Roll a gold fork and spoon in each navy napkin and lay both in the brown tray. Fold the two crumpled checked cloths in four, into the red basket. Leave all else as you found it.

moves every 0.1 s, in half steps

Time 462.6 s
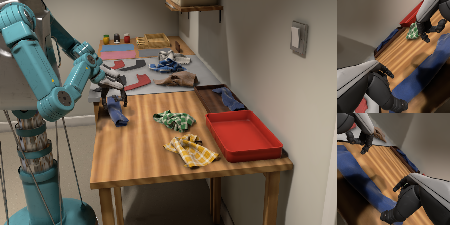C521 R438633622500600500594500533042t515507624i515586625m507543574e403601543 L428633666500600500401500486047t515496624i515411625m506456574e373594729

L500500500
hold
hold
hold
R500506500 L500508500
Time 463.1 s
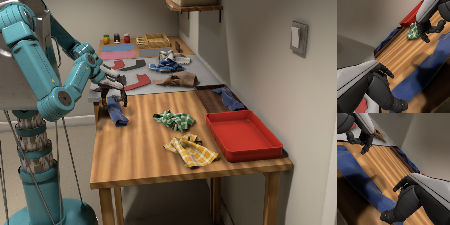C521 R438633622500600500594500533042t515507624i515586625m507543574e403601543 L428633666499600500401499486047t515496624i515411625m506456574e373594729

R500512500 L500514500
R500516500 L498516500
R500518498 L500516500500500498500
R500518498502500500500 L500518502
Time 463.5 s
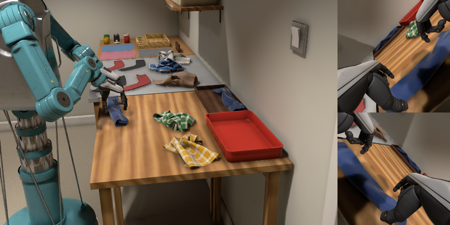C521 R438637622500600500594500533042t515507624i515586625m507543574e402602543 L428637666500600500401500486047t515496624i515411625m506456574e372595729

R500516500 L500518502
R500514500e501498496 L498516500
R500516500e500498498 L498516500
R500516500e498500500 L500516500
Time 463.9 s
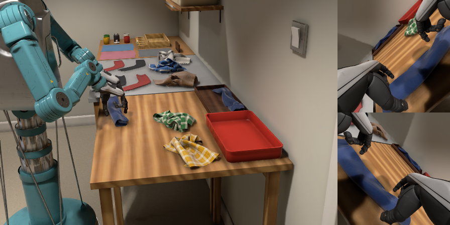C521 R438640622500600500594500533042t515507624i515586625m507543574e401601542 L428640666500600500401500486047t515496624i515411625m506456574e370596729

R500516500 L500516500
R500516500 L500516500
R500514500 L500516500
R500508502
